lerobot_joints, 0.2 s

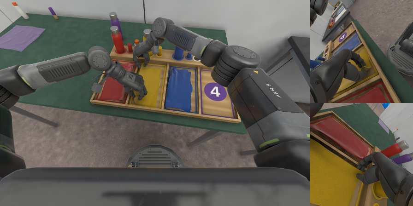R joints 83 5 -83 49 102 -58 -45, 590 71 838, 0 0 -100, 15 99 0, 11, tips 15 33 124, 24 59 126, 7 59 125, -10 41 62, -21 40 55. L joints 78 46 -85 110 101 -58 -42, 388 85 839, 0 0 -100, 15 99 0, 12, tips 16 -33 124, 24 -60 126, 7 -59 125, -10 -40 62, -21 -40 57. Torso joints 244. Base. Head 0 57. Camera 103 1 1313, 46 0 -89, 0 -100 0
{"right_j1.pos": 83.0, "right_j2.pos": 4.9, "right_j3.pos": -82.9, "right_j4.pos": 49.4, "right_j5.pos": 102.3, "right_j6.pos": -58.4, "right_j7.pos": -45.1, "right_grip.pos": 12, "right_thumb_x.pos": 15.4, "right_thumb_y.pos": 32.9, "right_thumb_z.pos": 123.9, "right_index_x.pos": 24.4, "right_index_y.pos": 59.0, "right_index_z.pos": 125.5, "right_middle_x.pos": 7.3, "right_middle_y.pos": 59.4, "right_middle_z.pos": 124.8, "right_ring_x.pos": -9.7, "right_ring_y.pos": 40.6, "right_ring_z.pos": 62.1, "right_little_x.pos": -21.4, "right_little_y.pos": 40.3, "right_little_z.pos": 55.4, "left_j1.pos": 78.1, "left_j2.pos": 46.5, "left_j3.pos": -84.7, "left_j4.pos": 110.3, "left_j5.pos": 100.9, "left_j6.pos": -58.1, "left_j7.pos": -42.4, "left_grip.pos": 12, "left_thumb_x.pos": 15.8, "left_thumb_y.pos": -33.1, "left_thumb_z.pos": 123.7, "left_index_x.pos": 24.2, "left_index_y.pos": -60.0, "left_index_z.pos": 126.1, "left_middle_x.pos": 7.2, "left_middle_y.pos": -59.4, "left_middle_z.pos": 124.5, "left_ring_x.pos": -9.9, "left_ring_y.pos": -40.4, "left_ring_z.pos": 62.4, "left_little_x.pos": -21.0, "left_little_y.pos": -39.7, "left_little_z.pos": 57.2, "t1.pos": 243.9, "forward.pos": 0.0, "left.pos": 0.0, "turn_left.pos": 0.0, "pan.pos": 0.0, "tilt.pos": 57.3}

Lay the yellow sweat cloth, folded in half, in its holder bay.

{"right_j1.pos": 83.1, "right_j2.pos": 4.5, "right_j3.pos": -82.8, "right_j4.pos": 49.0, "right_j5.pos": 102.3, "right_j6.pos": -58.5, "right_j7.pos": -45.2, "right_grip.pos": 23, "right_thumb_x.pos": 14.6, "right_thumb_y.pos": 28.9, "right_thumb_z.pos": 124.3, "right_index_x.pos": 24.0, "right_index_y.pos": 65.7, "right_index_z.pos": 125.8, "right_middle_x.pos": 6.1, "right_middle_y.pos": 65.2, "right_middle_z.pos": 125.2, "right_ring_x.pos": -9.6, "right_ring_y.pos": 40.3, "right_ring_z.pos": 63.9, "right_little_x.pos": -21.3, "right_little_y.pos": 40.0, "right_little_z.pos": 57.2, "left_j1.pos": 78.1, "left_j2.pos": 46.7, "left_j3.pos": -84.6, "left_j4.pos": 110.2, "left_j5.pos": 101.1, "left_j6.pos": -58.3, "left_j7.pos": -42.8, "left_grip.pos": 23, "left_thumb_x.pos": 14.5, "left_thumb_y.pos": -28.6, "left_thumb_z.pos": 124.7, "left_index_x.pos": 23.6, "left_index_y.pos": -65.1, "left_index_z.pos": 124.8, "left_middle_x.pos": 6.0, "left_middle_y.pos": -65.6, "left_middle_z.pos": 124.9, "left_ring_x.pos": -10.0, "left_ring_y.pos": -40.0, "left_ring_z.pos": 65.9, "left_little_x.pos": -20.9, "left_little_y.pos": -39.3, "left_little_z.pos": 59.3, "t1.pos": 243.8, "forward.pos": 0.0, "left.pos": 0.1, "turn_left.pos": 0.0, "pan.pos": 0.0, "tilt.pos": 57.3}
